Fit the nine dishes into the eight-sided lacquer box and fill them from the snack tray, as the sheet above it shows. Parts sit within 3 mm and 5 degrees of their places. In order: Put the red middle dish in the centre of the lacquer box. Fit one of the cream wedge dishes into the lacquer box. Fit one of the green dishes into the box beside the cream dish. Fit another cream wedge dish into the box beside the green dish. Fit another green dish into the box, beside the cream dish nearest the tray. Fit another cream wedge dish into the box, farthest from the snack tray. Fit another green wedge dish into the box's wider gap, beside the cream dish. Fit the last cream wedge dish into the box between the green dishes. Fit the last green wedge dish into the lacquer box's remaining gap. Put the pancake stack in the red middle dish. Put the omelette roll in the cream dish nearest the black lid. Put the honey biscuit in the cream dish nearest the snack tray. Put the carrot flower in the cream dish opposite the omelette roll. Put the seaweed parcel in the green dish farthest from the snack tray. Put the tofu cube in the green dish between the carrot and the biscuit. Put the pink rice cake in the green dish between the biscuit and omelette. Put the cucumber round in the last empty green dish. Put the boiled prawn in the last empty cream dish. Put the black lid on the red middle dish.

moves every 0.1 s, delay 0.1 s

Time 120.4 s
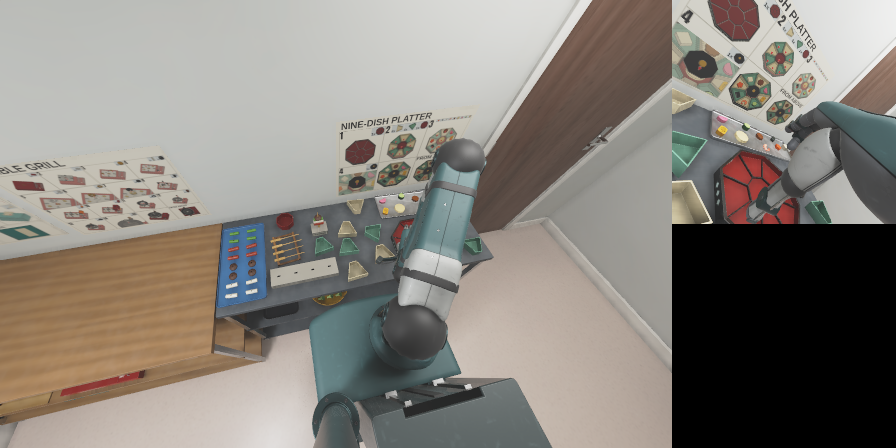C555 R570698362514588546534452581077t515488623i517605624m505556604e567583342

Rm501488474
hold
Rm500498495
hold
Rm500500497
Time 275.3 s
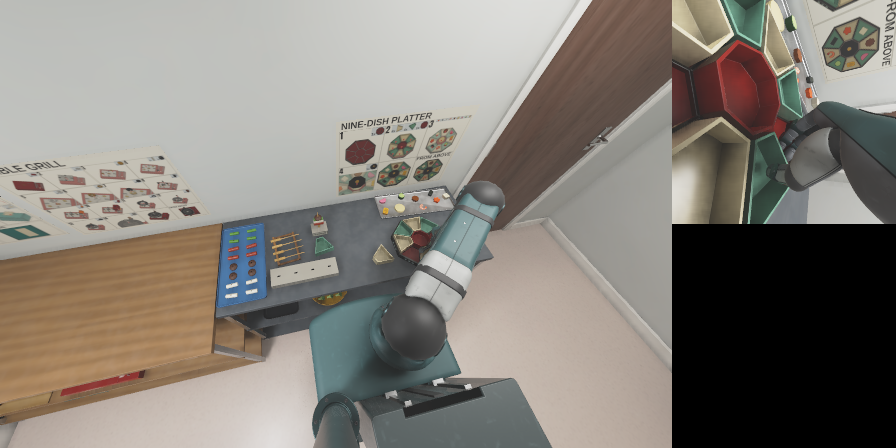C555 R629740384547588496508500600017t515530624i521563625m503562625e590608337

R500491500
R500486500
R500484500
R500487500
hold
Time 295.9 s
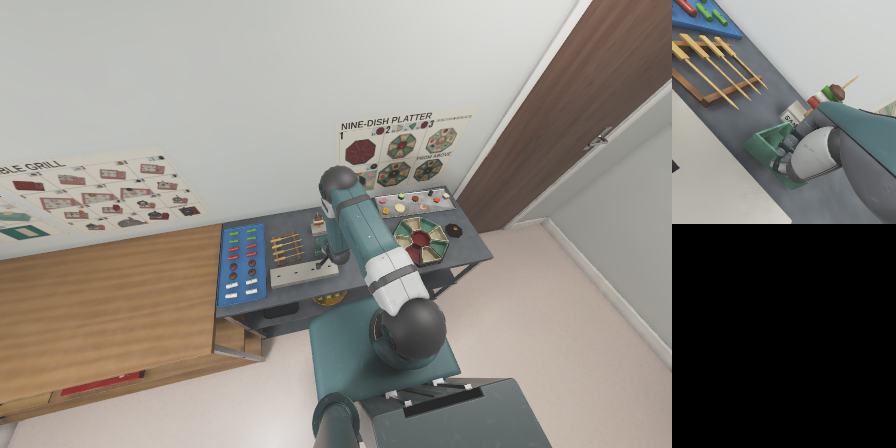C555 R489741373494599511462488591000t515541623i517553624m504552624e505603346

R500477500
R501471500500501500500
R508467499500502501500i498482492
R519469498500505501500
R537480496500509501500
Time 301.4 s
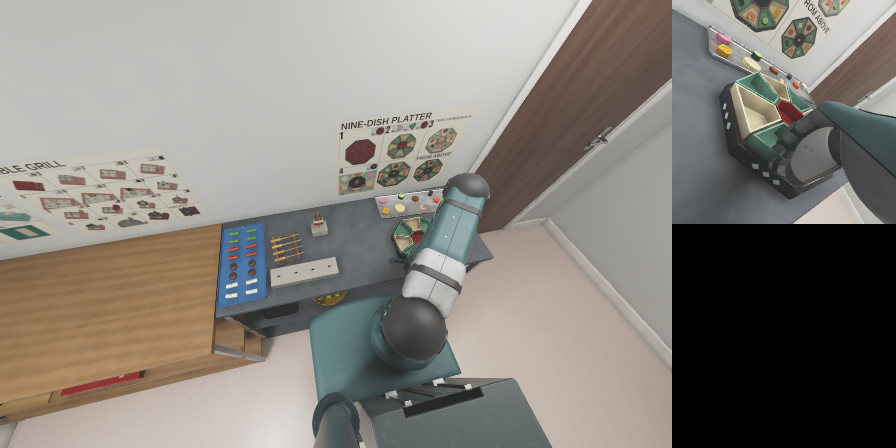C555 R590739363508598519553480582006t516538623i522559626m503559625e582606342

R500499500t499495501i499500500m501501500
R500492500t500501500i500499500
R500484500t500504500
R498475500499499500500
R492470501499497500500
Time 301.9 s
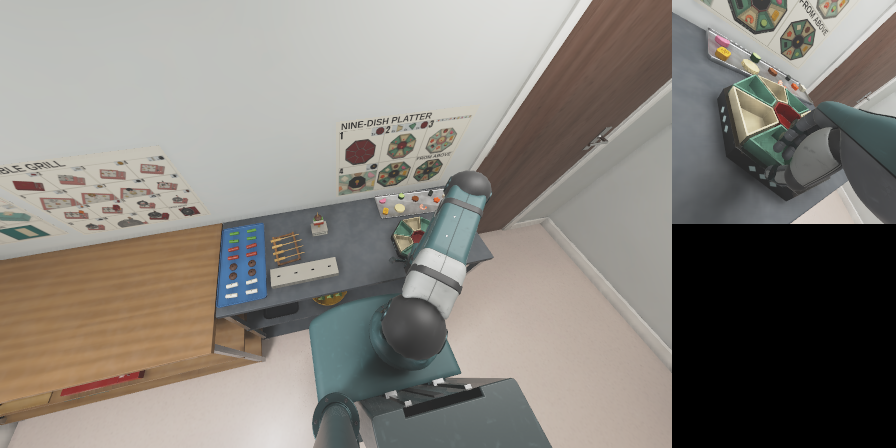C555 R590736363508598519553480582019t515529625i521563626m504563625e582603341

R474473504496492500500
R455480507493486500500
R443486507492482500500
R438490505492481501500
R437491501492481501500
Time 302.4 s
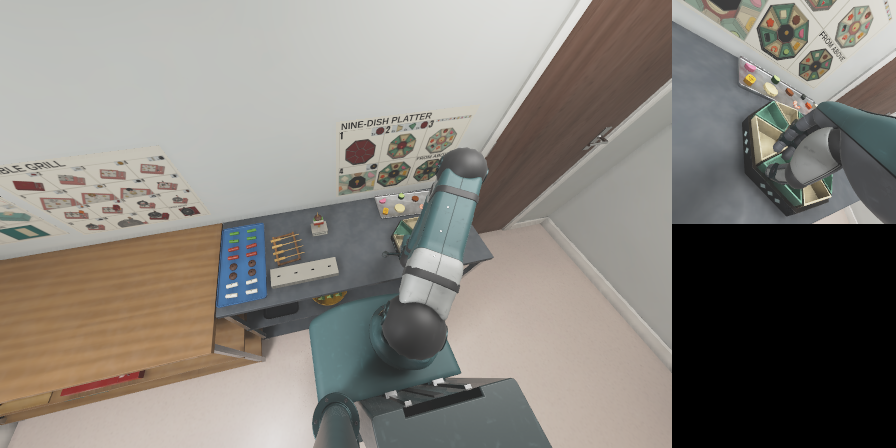C555 R574724365505599512537487592017t515531625i521563626m504563625e569588343

R436491498492480501500
R436492495493480501500
R435492493493481501500
R438492489493482501500
R442492487493482500500
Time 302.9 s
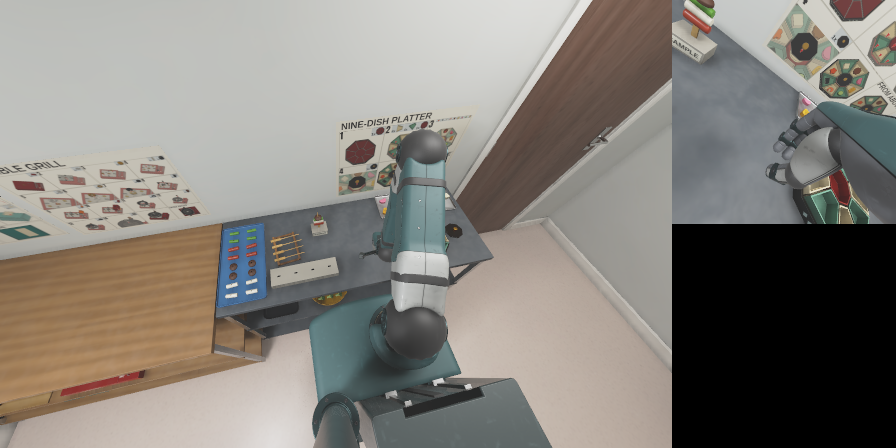C555 R540719362503600498500502600017t515531625i521563626m504563625e540577344

R451494487494485500500
R462496490495489500500
R478498494497494501500
R490499498
hold
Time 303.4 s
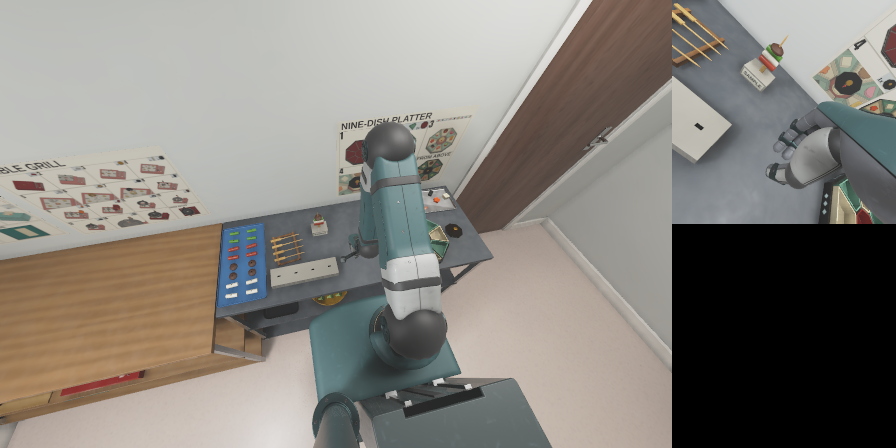C555 R522716357504599491481510598017t515531625i521563626m504563625e528573341

hold
B499500500
B492500500
B480500500
B465500500
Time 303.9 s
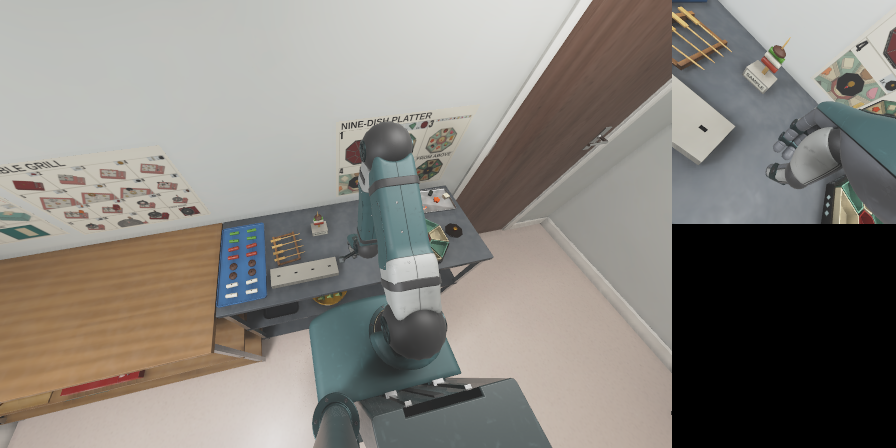C556 R521716357504599490481510598017t515531625i521563626m504563625e528573340

B453500500
B443500500
B438500500
B437500500
B441500500
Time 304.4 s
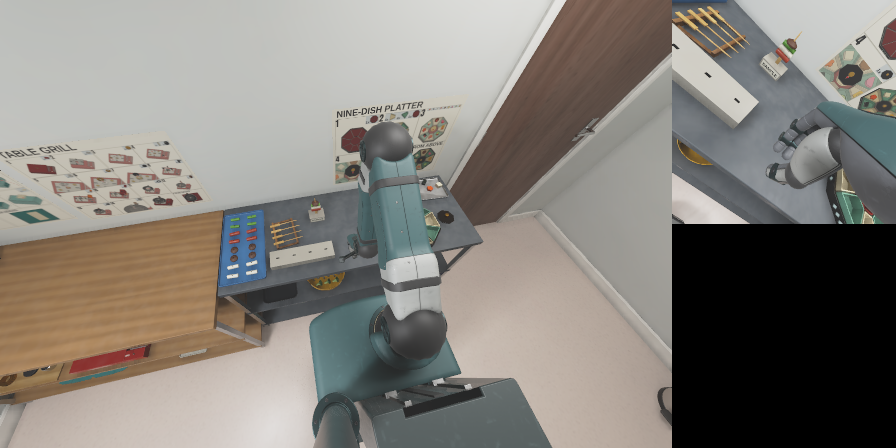C555 R521716357504599491481510598017t515531625i521563626m504563625e527573341

B448500500
B459500500
B472500500
B487500500
B497500497
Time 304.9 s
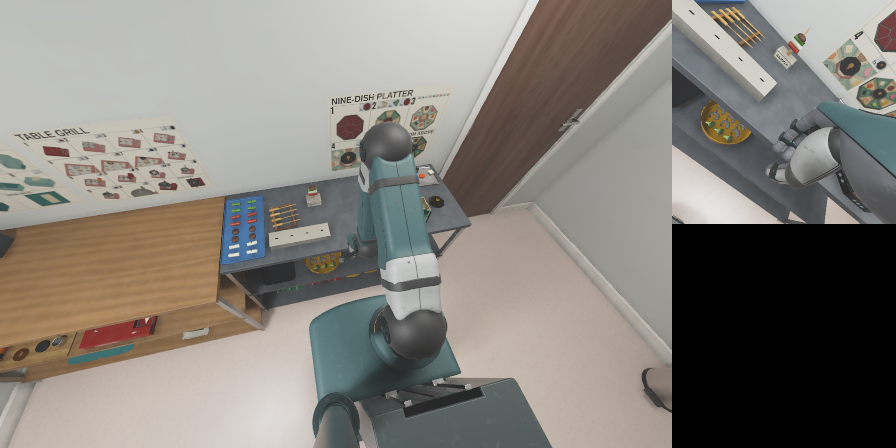C555 R521716357504600491481510598017t515531625i521563626m504563625e527573342

B501500492
B501500484
B501500476
B500500469
R501500501500500500500 B500500463
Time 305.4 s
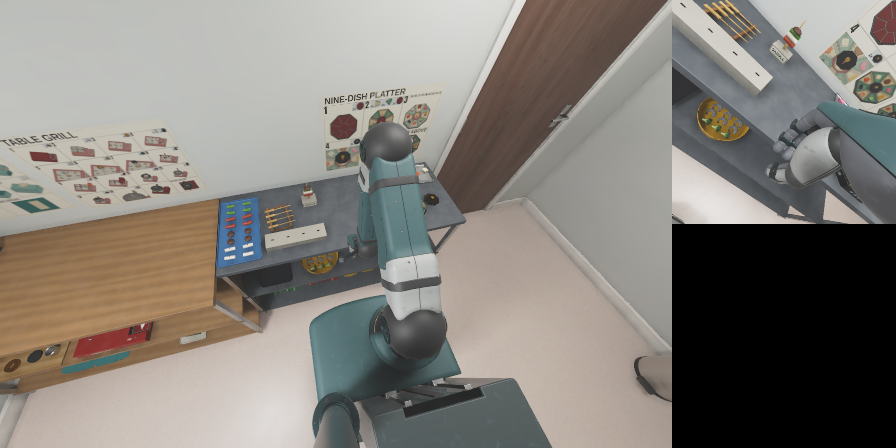C555 R521716357504599491481510598017t515531625i521563626m504563625e528573341

B500500457
B500500451
B500500445
B500500439
B500500434
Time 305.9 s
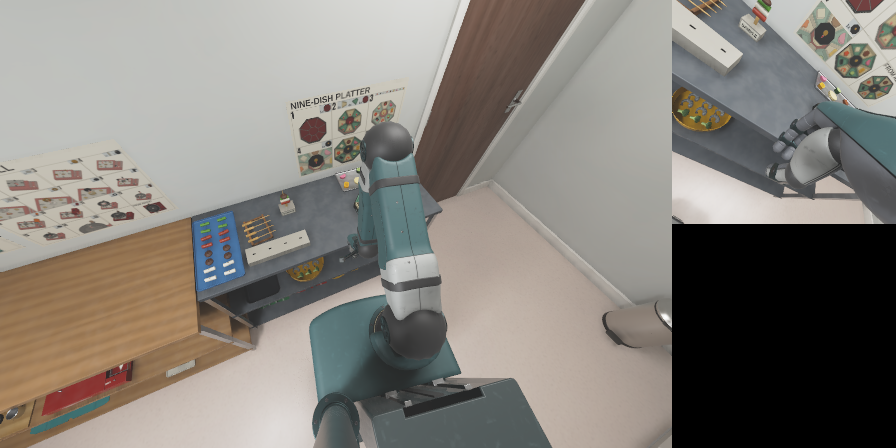C555 R521716357504599491481510598017t515531625i521563626m504563625e527573341

B500500430
B500500426
R501500500 B500500422
B500500419
B500500417
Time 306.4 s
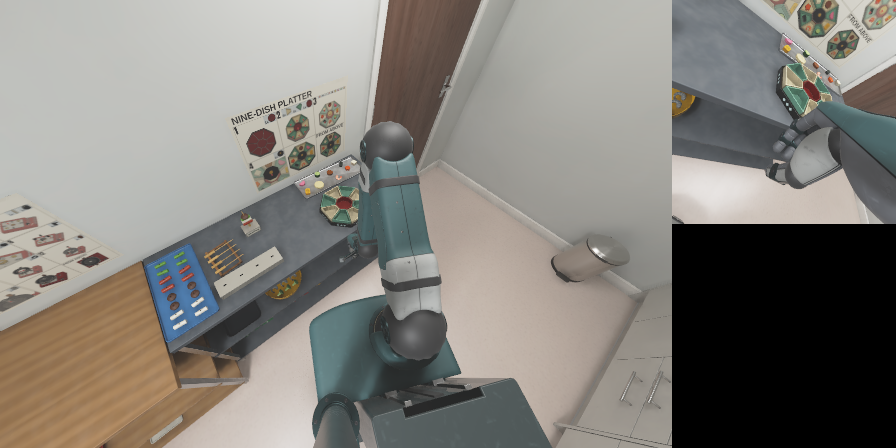C555 R522716357504599491481510598017t515531625i521563626m504563625e530573341

B500500414
B500500413
B500500412
B500500412
B500500411
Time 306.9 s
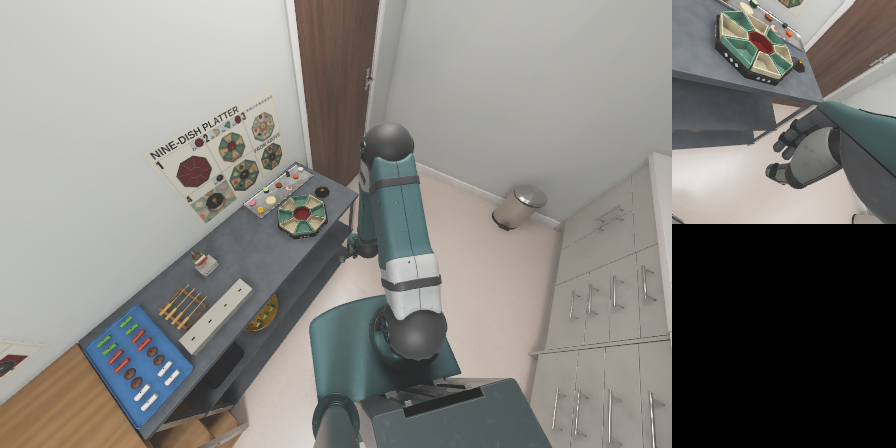C555 R521716357504599491481510598017t515531625i521563626m504563625e528573341

B500500413
B500500414
B500500417
B500500419
B500500422
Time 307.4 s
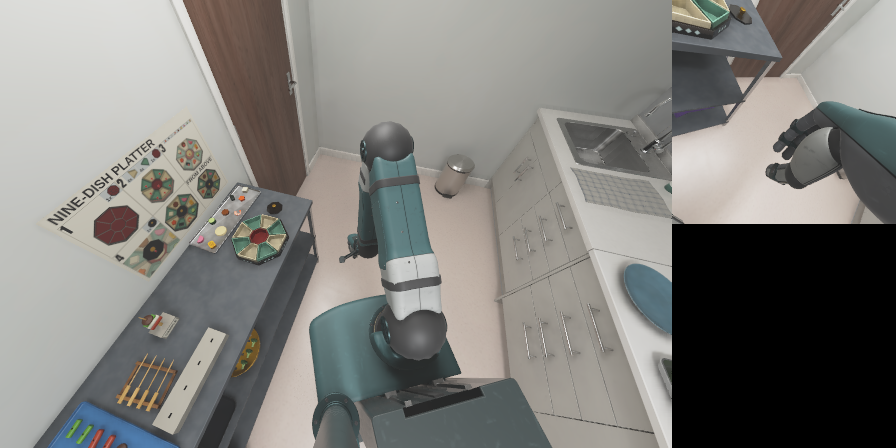C555 R521716357504599491481510598017t515531625i521563626m504563625e530573341

B500500425
B500500430
B500500435
B500500440
B500500445
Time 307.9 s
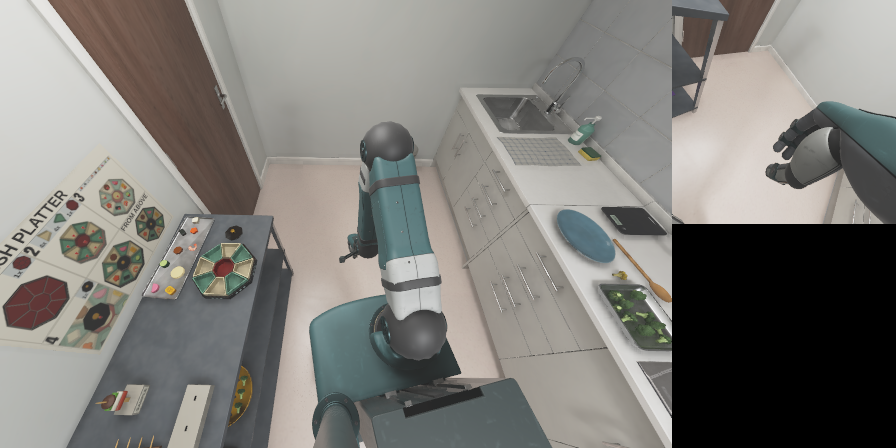C555 R521716357504599491481510598017t515531625i521563626m504563625e529573341

R500500500 B500500451
B500500457
B500500463
B500500470
B500500477
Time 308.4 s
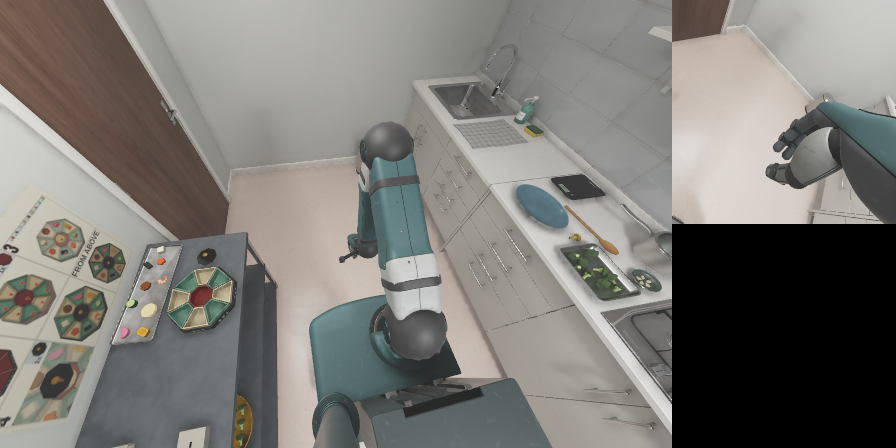C555 R521716357504599491481510598017t515531625i521563626m504563625e527573341

R499500499 B500500484
B500500491
B503500497
B513500500
R500500501 B529500501
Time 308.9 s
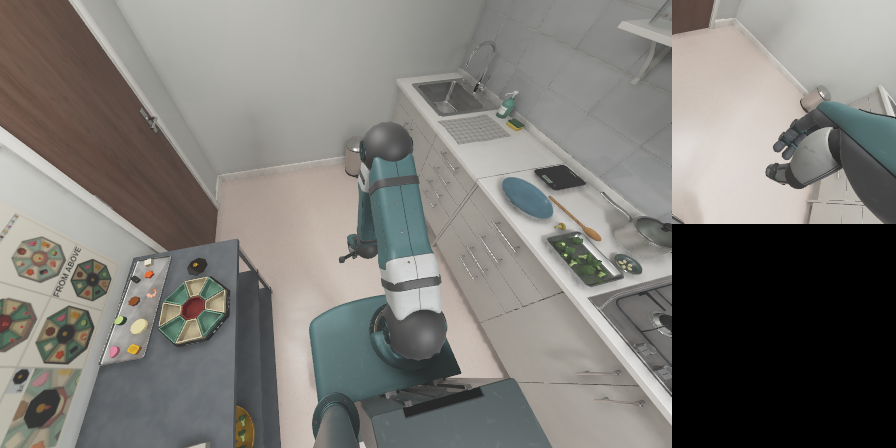C555 R521716357504600491481510598017t515531625i521563626m504563625e527573341

B544500501
B553500501
B557500501
B556500501
B550500501
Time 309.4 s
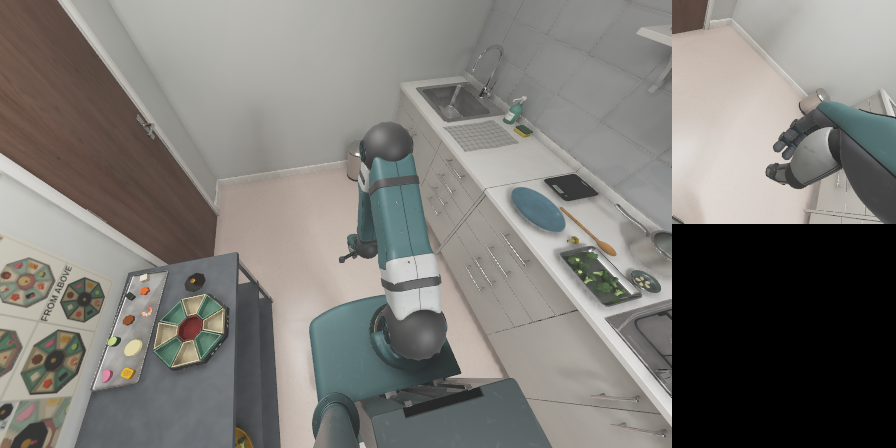C556 R521716357504599491481510598017t515531625i521563626m504563625e527573341

B539500500
B523500500
B508500501
B502500506
B503500512
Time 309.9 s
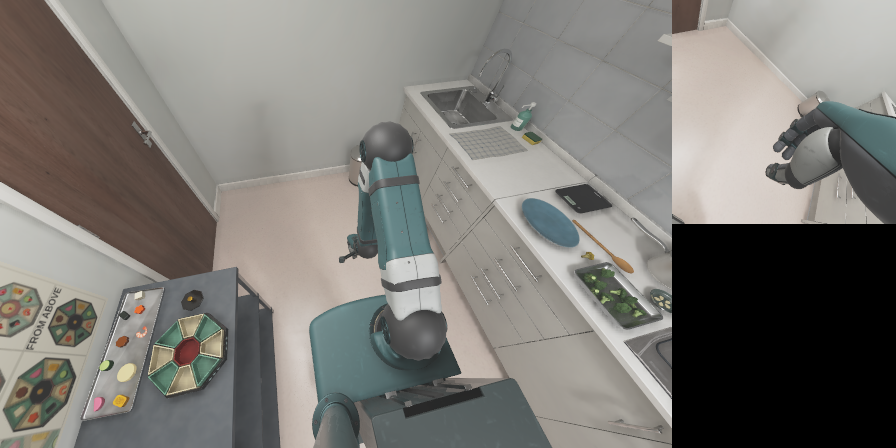C555 R521716357504599491481510598017t515531625i521563626m504563625e527573341

B506500520
R499501502 B509500527
B512501534
B514501541
B516501547
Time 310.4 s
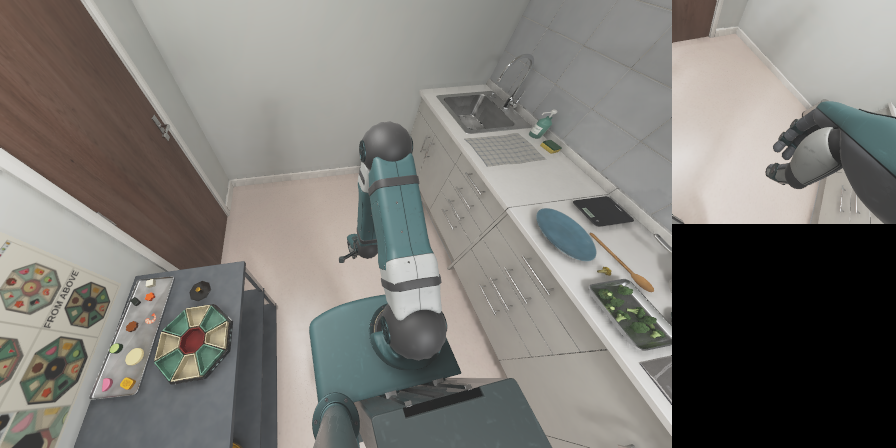C555 R521716357504600491481510598017t515531625i521563626m504563625e525573342

B518501552
B520501557
R499500500 B522501563
R499500500500499500500 B523502568
B525502573
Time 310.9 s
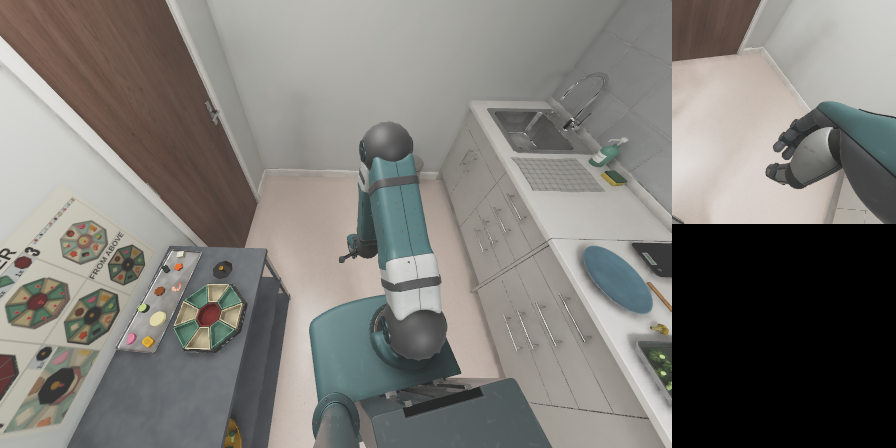C555 R521716357504600491481510598017t515531625i521563626m504563625e524573342

B526502575
B527502578
B528502582
B530503585
R499500500 B530503586
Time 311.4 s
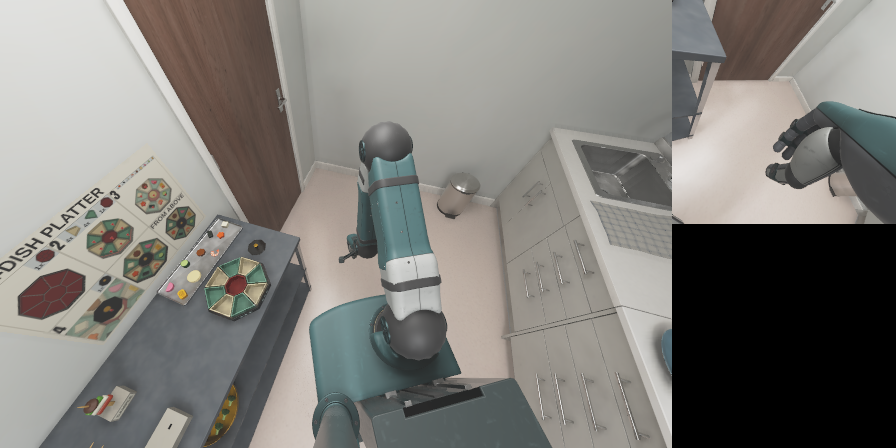C555 R521716357504599491480510597017t515531625i521563626m504563625e524573342

B530503586
B530503585
B530503585
B530503586
B529503584
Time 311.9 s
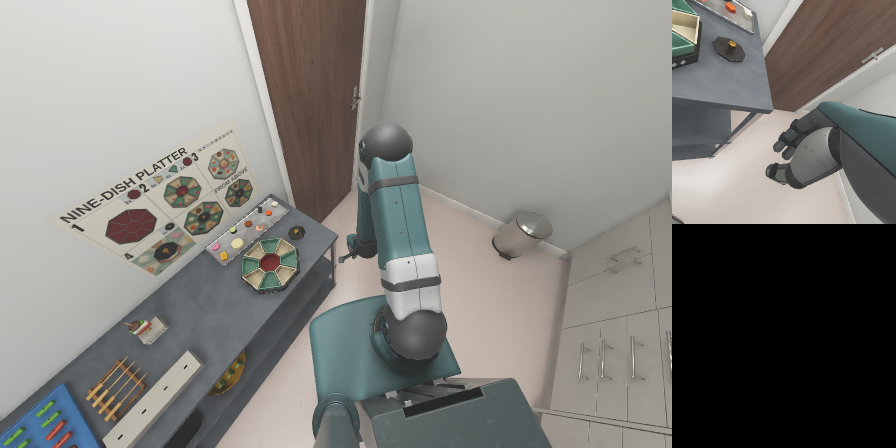C555 R521716357504599491480510597017t515531625i521563626m504563625e524573342

B529503583
B528503580
B527503576
B525502574
B524502570
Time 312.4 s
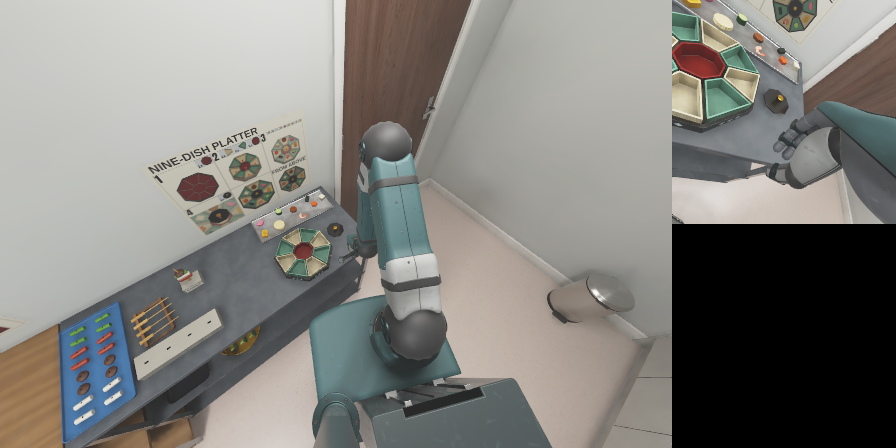C556 R521716357504599491480510597017t515531625i521563626m504563625e527573341

B523502566
B521502561
B519502555
B517502550
R501500499 B515502544
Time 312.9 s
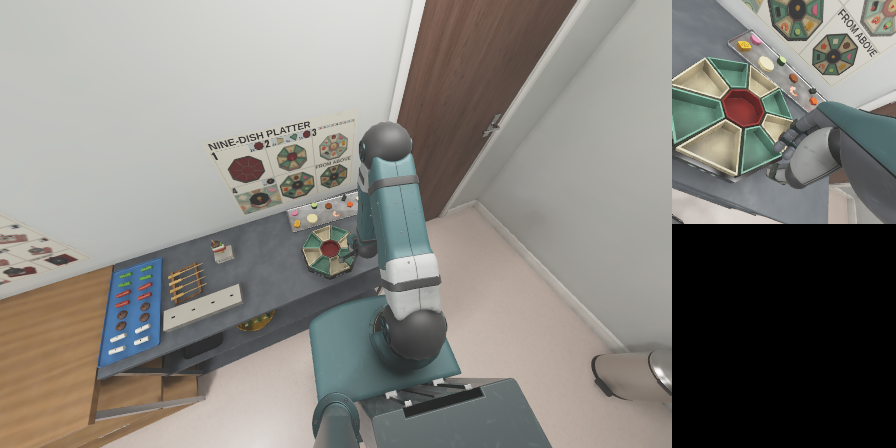C556 R521716357504599491480510597017t515531625i521563626m504563625e527573341

B512502538
B510501530
B508501524
B506501518
R501500501500501500500 B503501512
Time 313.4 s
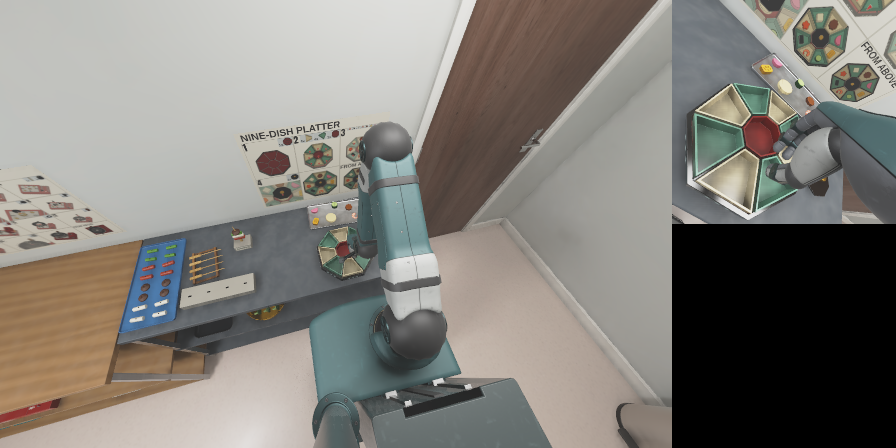C555 R521716357504599491480510597017t515531625i521563626m504563625e527573341

hold
hold
hold
hold
hold
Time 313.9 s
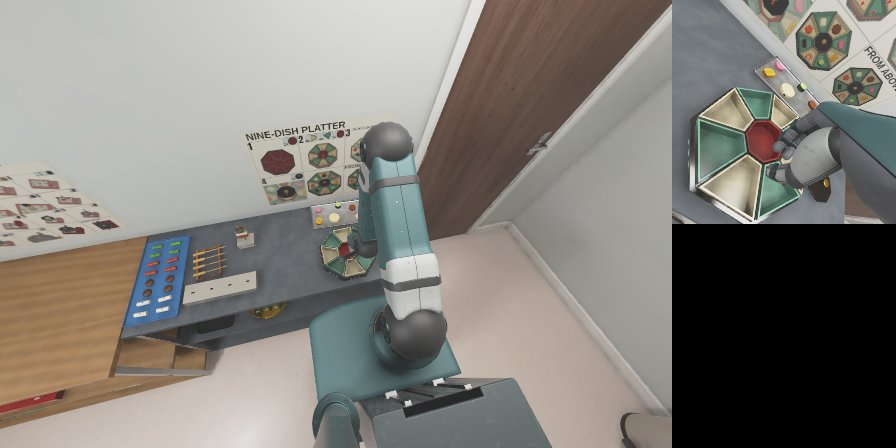C555 R521716357504599491481510598017t515531625i521563626m504563625e527573341

hold
hold
Rt500499500i499501500 B500500500
Rt500492501i499510502m500494495
Rt500478502i498525502m501482480
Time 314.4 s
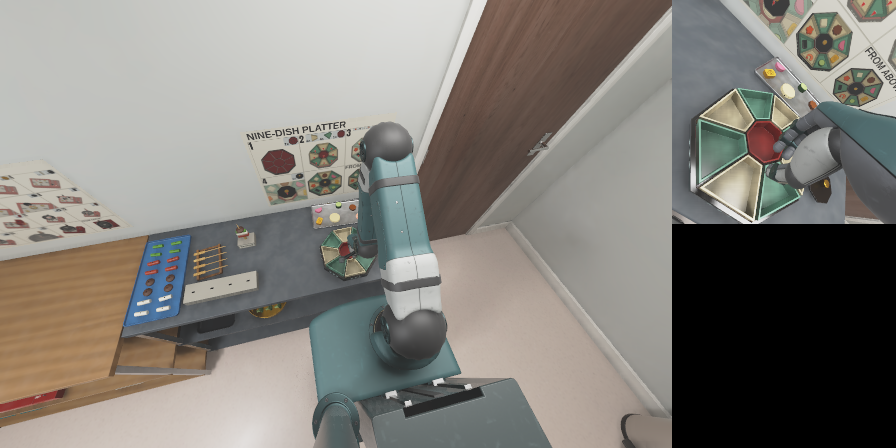C555 R521716357504599491481510598020t515529625i521566626m504562624e527573341

Rt500466500i496534499m502482464
Rt500466497i495531496m502488462
Rt500477496m501497474
Rm500499488
Rm500500495
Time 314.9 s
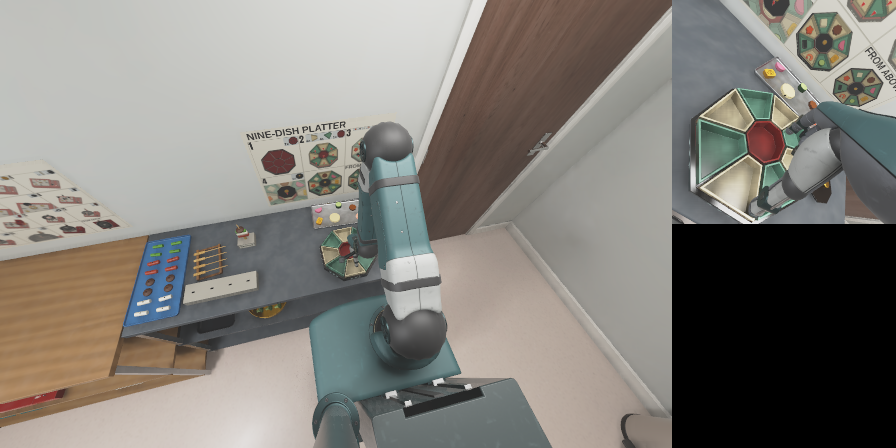C555 R521716357504599491481510598070t515489623i515605624m506543578e527573341

Rm500501496
hold
R499501505t501515502i500492502
R495503517501499500500t501517502i500489502
R490506532t500515501i500485501
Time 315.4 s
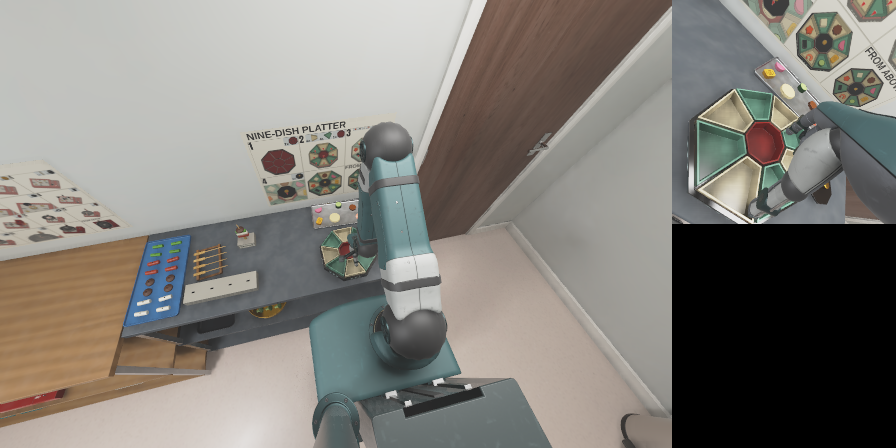C555 R521717359504600491481510598062t515496624i515601625m506544575e527573341

R486509546502498500500t500504500i500489500
R484511555503498500500t500503500i500497500
R482511559503498500500t500503500
R482511561503498501500t500508500i500496500m500500499
R481511562503498500500t499500500i500500499
